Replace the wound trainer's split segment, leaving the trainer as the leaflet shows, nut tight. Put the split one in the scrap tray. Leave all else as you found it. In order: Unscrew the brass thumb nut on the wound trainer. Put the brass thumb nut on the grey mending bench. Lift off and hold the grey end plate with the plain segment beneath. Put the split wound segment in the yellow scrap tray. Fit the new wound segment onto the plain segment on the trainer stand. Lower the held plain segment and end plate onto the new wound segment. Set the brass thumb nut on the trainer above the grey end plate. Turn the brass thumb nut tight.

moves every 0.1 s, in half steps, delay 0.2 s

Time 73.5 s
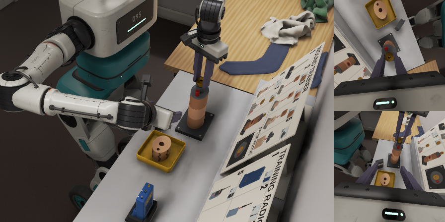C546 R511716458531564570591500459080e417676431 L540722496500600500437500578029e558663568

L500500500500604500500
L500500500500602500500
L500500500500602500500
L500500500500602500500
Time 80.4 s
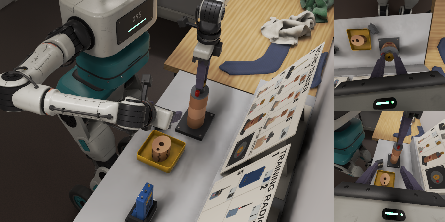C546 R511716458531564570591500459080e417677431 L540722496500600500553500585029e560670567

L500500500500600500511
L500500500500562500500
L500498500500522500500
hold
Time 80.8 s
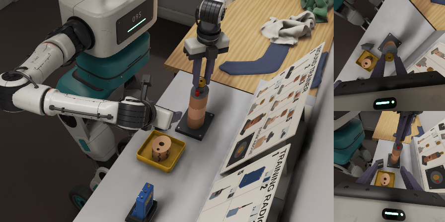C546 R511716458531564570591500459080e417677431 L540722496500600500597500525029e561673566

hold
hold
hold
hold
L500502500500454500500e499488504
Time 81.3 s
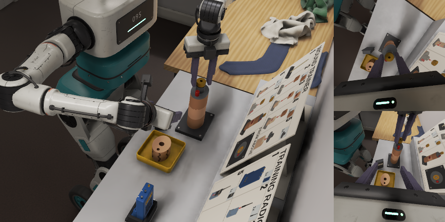C546 R511716458531564570591500459080e418677431 L540722496500600500598500521040e561673566

L500502500500406500500
L500500500500392500500
L500498500500392500500
L500498500500392500500
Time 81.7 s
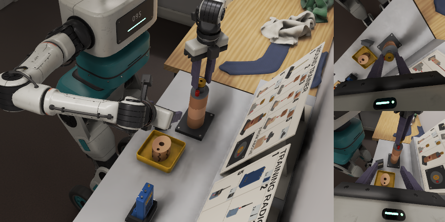C546 R511716458531564570591500459080e417676431 L540722496500600500571500570040e560670566

L500500500500392500500
L500500500500392500500e494480508
L501500502500390500500
L500500500500390500500
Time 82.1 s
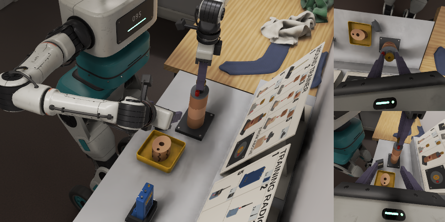C546 R511716458531564570591500459080e417676431 L540722496500600500496500600040e559666567

L500500500500392500500
L499500498498392501500
L498500501498392501500
L500500500500392500500e489474506
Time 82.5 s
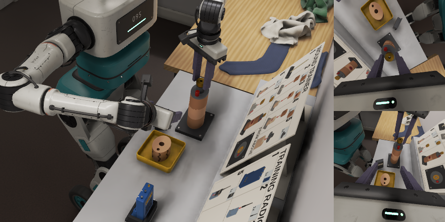C546 R511716458531564570591500459080e417676431 L540722496500600500423500564040e558663568

L500500500500392500500
L500498500500392500500
L500500500500392500500
L500500500500392500500
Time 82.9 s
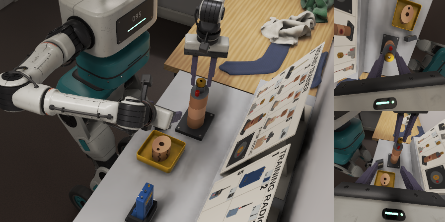C546 R511716458531564570591500459080e418676431 L540722496500600500401500485040e556657569

L500500500500392500500e482472504
L500500500500390500500
L500498500500390500500
L500500500500392500500
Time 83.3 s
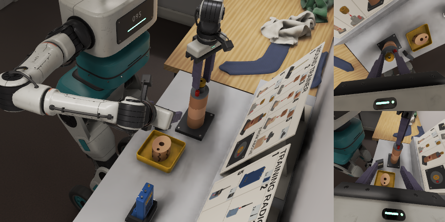C546 R511716458531564570591500459080e418676431 L540722496500600500445500416040e552652570

L500500500500392500500
L498500501500392500500
L500500500500392500500
L500500500500392500500e468472498
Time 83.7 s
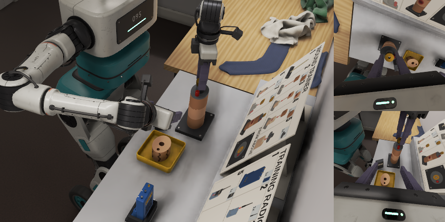C546 R511716458531564570591500459080e418676431 L540722496500600500525500403040e548647570

L500500500500398500460
L500498500500432500500
L500500500500470500500
hold
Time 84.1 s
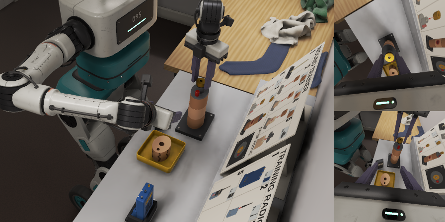C546 R511716458531564570591500459080e417676431 L540722496500600500582500443040e542642570

hold
L500500500500506500500
L500500500500518500500
L500500500500554500500
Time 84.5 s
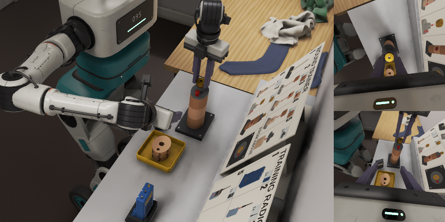C546 R511716458531564570591500459080e418676431 L540722496500600500583500445029e542642570

L500500500500590500500
L500500500500606500500
L500500500500608500500
L500500500500608500500
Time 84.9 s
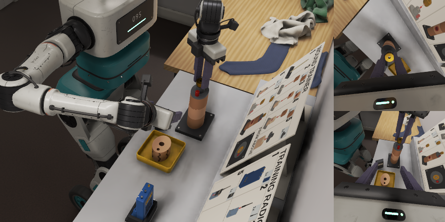C546 R511716458531564570591500459080e417676431 L540722496500600500538500407029e547646570

L500500500500608500500
L500500500500608500500
L500500500500608500500e514520498
L500500500500610500500
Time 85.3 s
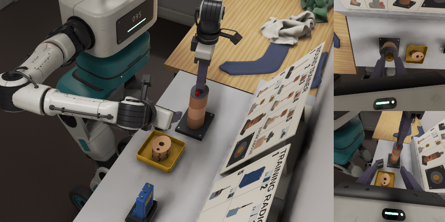C546 R511716458531564570591500459080e417676431 L540722496500600500457500410029e552652570

L500500500500610500500
L500500500500608500500
L500500500500608500500
L500500500500608500500
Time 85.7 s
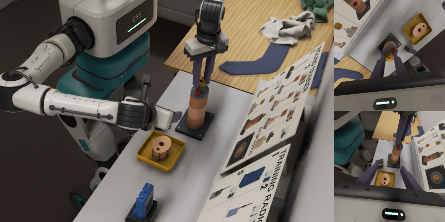C546 R511716458531564570591500459080e417677431 L540722496500600500404500472029e555657569

L500500500500608500500
L500500500500608500500e508514498
L500500500500608500500
L500500500500610500500
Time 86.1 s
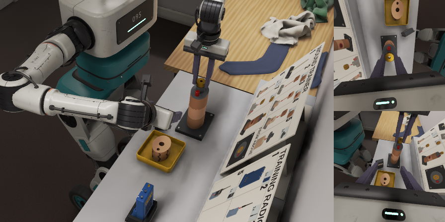C546 R511716458531564570591500459080e417676431 L540722496500600500415500552029e557662568

L500500500500610500500
L500500500500608500500
L500500500500608500500
L500500500500608500500
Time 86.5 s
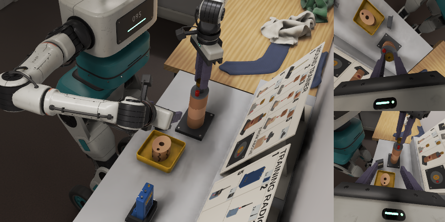C546 R511716458531564570591500459080e417676431 L540722496500600500482500598029e559666567

L500500500500608500500
L500500500500610500500e504512499
L500500500500610500500
L500500500500608500500
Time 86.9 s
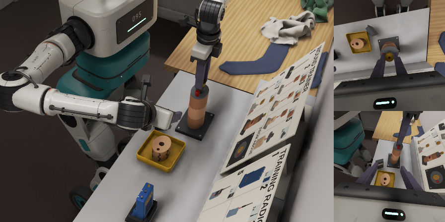C546 R511716458531564570591500459080e417676431 L540722496500600500561500579029e560670566

L500500500500600500511
L500500500500562500500
L500500500500522500500
hold
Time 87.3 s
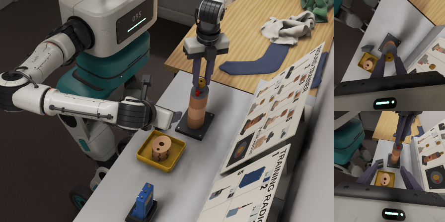C546 R511716458531564570591500459080e417676431 L540723496500600500597500523029e561673566

hold
hold
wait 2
L500500500500454500500
L500500500500406500500
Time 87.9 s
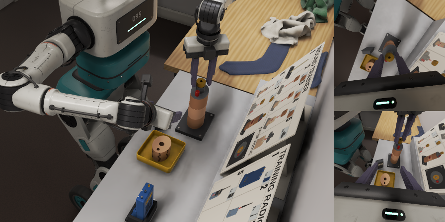C546 R511716458531564570591500459080e417676431 L540723496500600500598500521040e561673566

L500500500500392500500e496480508
L500500500500392500500
L500498500500392500500
L500500500498392501500
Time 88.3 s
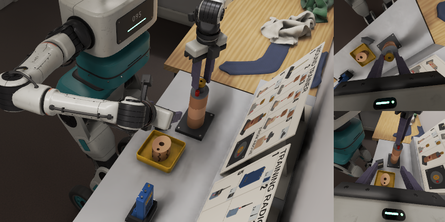C546 R511716458531564570591500459080e417676431 L540723496500600500564500577040e560669567

L500500500498390501500
L500500500500390500500
L497498499500392500500e491478505
L498500501500392500500
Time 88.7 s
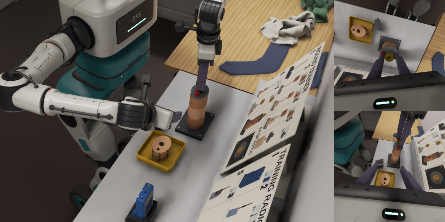C546 R511716458531564570591500459080e418676431 L540723496500600500485500599040e559666567

L500500500498392501500
L502500499498392501500
L500500500500392500500
L500500500500392500500e489476504
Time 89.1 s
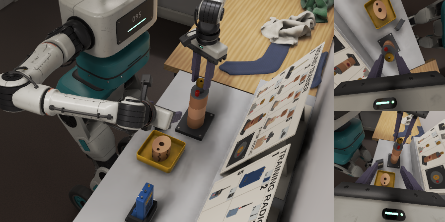C546 R511716458531564570591500459080e417677431 L540723496500600500417500555040e557662569

L500500500500392500500
L501500502500392500500
L500500500498392501500
L500500500500392500500
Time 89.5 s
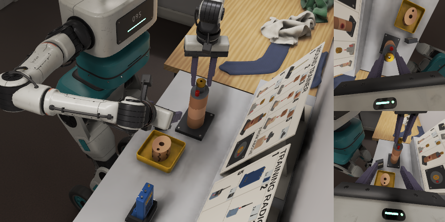C546 R511716458531564570591500459080e418676431 L540723496500600500403500475040e555657569

L500498500500390500500e480472502
L500498500500390500500
L500500500500392500500
L500500500500392500500
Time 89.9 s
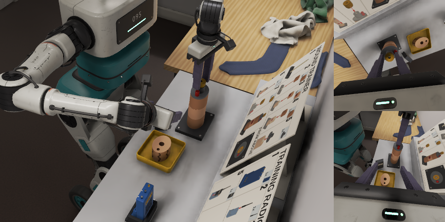C546 R511716458531564570591500459080e418677431 L540722496500600500454500411040e551651570

L500500500500392500500
L500500500500392500500
L500500500500392500500e470470497
L500500500502398499460
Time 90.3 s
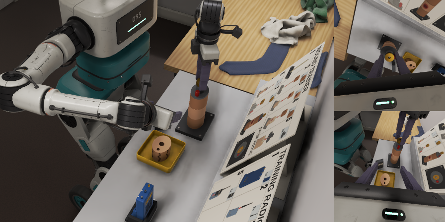C546 R511716458531564570591500459080e418677431 L540722496500600500535500406040e547646570

L500500500500432500500
L500500500500470500500
hold
hold
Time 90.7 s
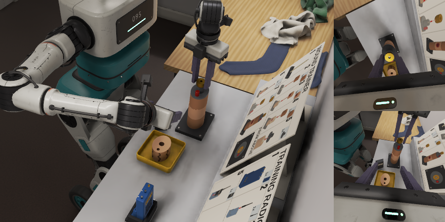C546 R511716458531564570591500459080e417676431 L540722496500600500583500444029e542642570

L501500502500506500500
L501500502500518500500
L501500502500554500500
L501500502500590500500
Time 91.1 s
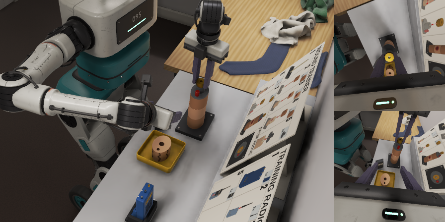C546 R511716458531564570591500459080e417676431 L540722496500600500582500443029e543642570

L501500502500606500500
L501500502500610500500
L501500502500610500500
L500500500500608500500
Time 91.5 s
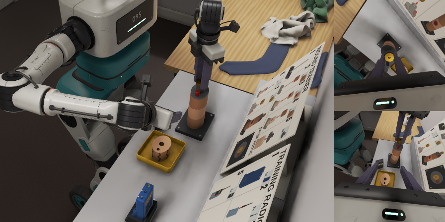C546 R511716458531564570591500459080e417676431 L540723496500600500528500404029e548648570

L500500500500608500500
L500500500500608500500
L500500500500608500500e514520498
L500500500500608500500
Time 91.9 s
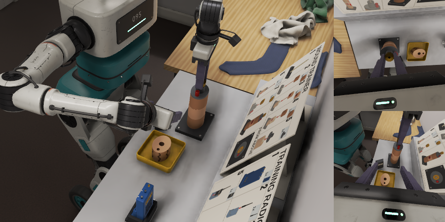C546 R511716458531564570591500459080e417676431 L540723496500600500448500415029e553654570

L500500500500610500500
L500500500500610500500
L500500500500608500500
L500500500500608500500
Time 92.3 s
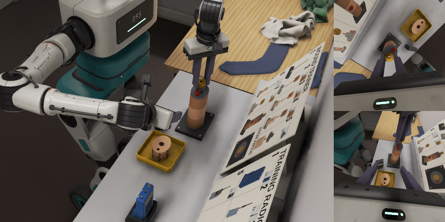C546 R511716458531564570591500459080e417676431 L540723496500600500402500482029e556659569

L500500500500608500500e507516496
L500500500500608500500
L500500500500610500500
L500500500500610500500
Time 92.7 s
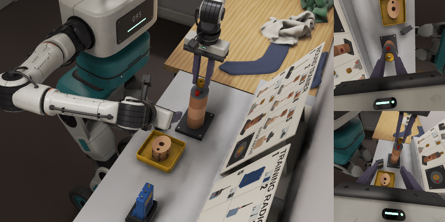C546 R511716458531564570591500459080e417676431 L540723496500600500421500561029e558663568

L500500500500608500500
L498500501500608500500
L498500501500608500500
L498500501500608500500e501508497
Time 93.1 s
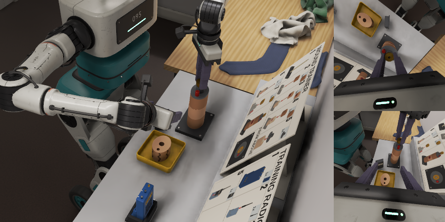C546 R511716458531564570591500459080e417676431 L540723496500600500492500600029e560668567

L498500501500610500500
L498500501500610500500
L498500501500608500500
L498500501500600500511
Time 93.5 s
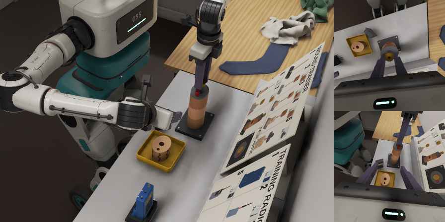C546 R511716458531564570591500459080e417676431 L540723496500600500569500572029e560671566

L500500500500562500500
L501500502500522500500
hold
hold
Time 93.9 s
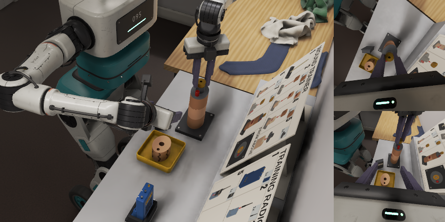C546 R511716458531564570591500459080e417676431 L540723496500600500598500522029e561673566

L500500500
hold
hold
L500500500500456500500
L500500500500412500500
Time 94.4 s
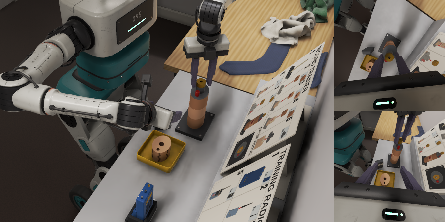C546 R511716458531564570591500459080e417676431 L540723496500600500598500521040e561673566

L500498500500400500500
L500498500500400500500
L500500500500398500500e496480508
L500500500500398500500
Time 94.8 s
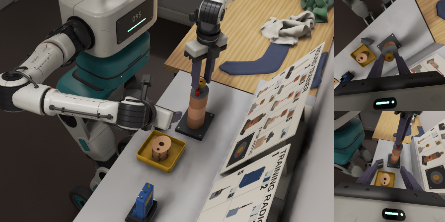C546 R511716458531564570591500459080e418676431 L540723496500600500567500574040e560671566

L500500500500400500500
L500500500500400500500
L500500500498398501500
L500500500498398501500
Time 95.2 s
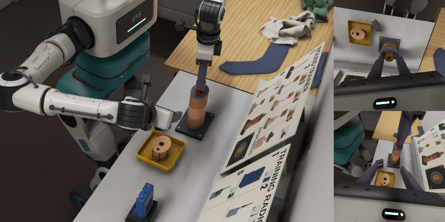C546 R511716458531564570591500459080e417676431 L540723496500600501496499600040e559667567

L500500500500400500500
L499500498500400500500e490478503
L500500500500398500500
L500500500500398500500
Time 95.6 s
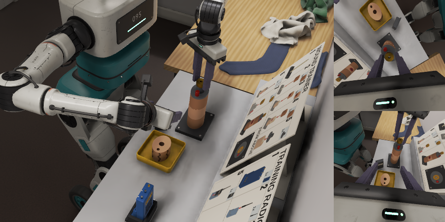C546 R511716458531564570591500459080e418676431 L540723496500600500426500568040e558663568

L500500500500398500500
L500500500500400500500
L500500500500400500500
L500500500500398500500e487474506
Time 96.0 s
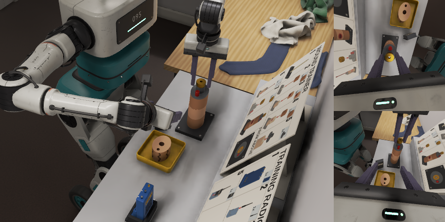C546 R511716458531564570591500459080e418676431 L540723496500600500400500496040e556659569

L500498500500398500500
L500498500500406500460
L500500500500440500500
L500500500500478500500
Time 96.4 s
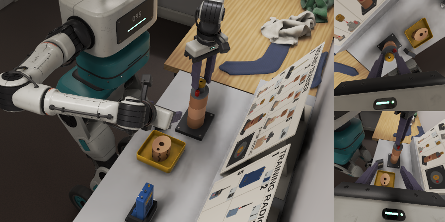C546 R511716458531564570591500459080e418676431 L540723496499600500432500427040e553654570

hold
hold
hold
L500500500500508500500
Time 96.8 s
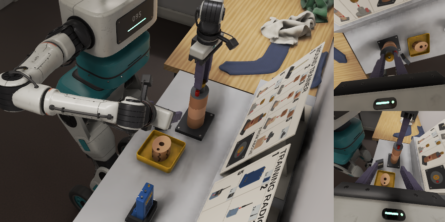C546 R511716458531564570591500459080e417676431 L540723496499600500446500416029e553653570

L500500500500546500500
L500500500500586500500
L500500500500604500500
L500500500500608500500
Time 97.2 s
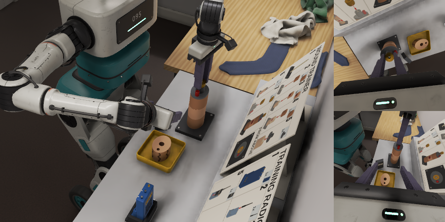C546 R511716458531564570591500459080e417676431 L540723496500600500427500432029e554656569

L500500500500608500500e510518499
L500500500500608500500
L500500500500608500500
L500500500500608500500
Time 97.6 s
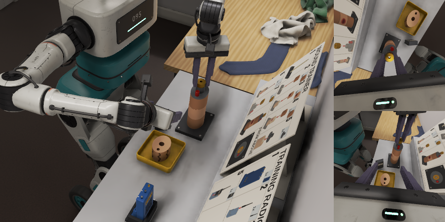C546 R511716458531564570591500459080e417676431 L540723496500600500400500507029e557661568

L500500500500608500500
L500500500500608500500
L500500500500608500500e506516498
L500500500500608500500
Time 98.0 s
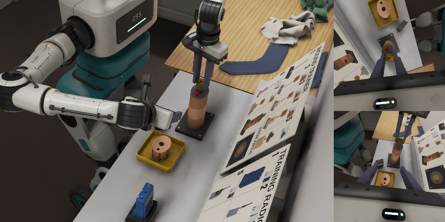C546 R511716458531564570591500459080e417676431 L540723496500600500439500579029e559665568

L500500500500608500500
L500500500500608500500
L500500500500608500500
L500500500500608500500
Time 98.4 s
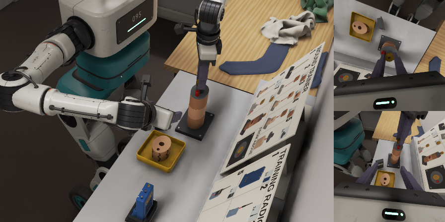C546 R511716458531564570591500459080e417676431 L540723496500600500517500599029e560669567

L500500500500608500500e501508497
L500500500500602500500
L500500500500564500500
L500500500500524500500
